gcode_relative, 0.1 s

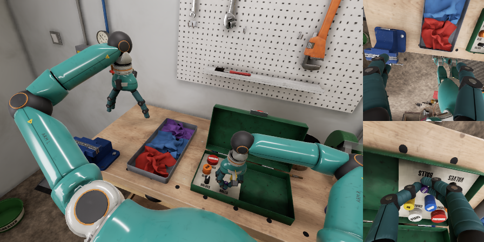R 407 -51 59, 11 4 -99, -19 98 2, 4, tips 0 -12 145, 12 4 144, -12 14 147. L 416 357 297, 0 0 -100, 0 -100 0, 126, tips 0 75 145, 12 -74 147, -12 -74 147. Base. Camera -119 7 665, 81 22 -55, 29 -96 5

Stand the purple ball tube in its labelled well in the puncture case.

T1 G91 G1 X-0.4 Y-0.1 Z-1.8 A0.0 B0.0 C0.0 S0.0
